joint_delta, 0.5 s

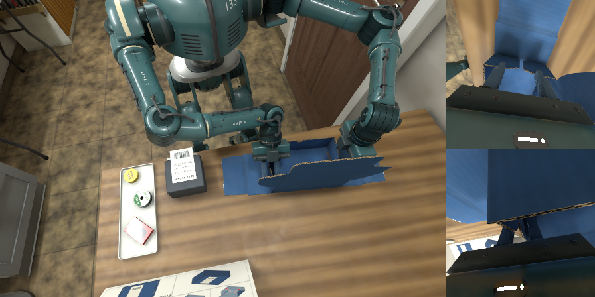R joints 80 -1 -105 87 43 -88 110, 499 50 839, 62 -17 -77, 25 97 -1, 26. L joints 82 47 -86 85 84 -87 -67, 524 278 883, 1 1 -100, 97 -25 0, 62. Torso joints 361. Base. Camera 691 -132 1544, -44 9 -90, 32 94 -6

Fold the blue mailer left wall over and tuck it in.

R478503538495565505467500 L495494496490500502497501 B500500500
